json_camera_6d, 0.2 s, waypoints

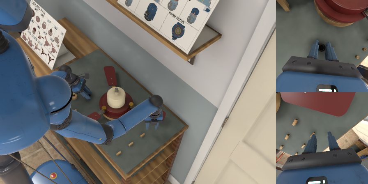R 75 190 1651, -6 63 78, 100 -1 8, 38. L -302 19 1828, 50 61 62, -15 76 -63, 26. Base. Camera 2284, 6 -63 -78
{"right": {"position": [0.075, 0.190, 1.651], "rotation": [-0.061, -0.780, 0.623, 0.996, -0.012, 0.083], "gripper": 0.038}, "left": {"position": [-0.302, 0.019, 1.828], "rotation": [0.851, -0.221, -0.476, -0.153, 0.763, -0.628], "gripper": 0.026}, "base": [0.000, 0.000, 0.000]}

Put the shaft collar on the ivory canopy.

{"right": {"position": [0.075, 0.189, 1.652], "rotation": [-0.067, -0.780, 0.623, 0.996, -0.013, 0.091], "gripper": 0.038}, "left": {"position": [-0.302, 0.016, 1.825], "rotation": [0.856, -0.220, -0.468, -0.150, 0.760, -0.632], "gripper": 0.000}, "base": [0.000, 0.000, 0.000]}
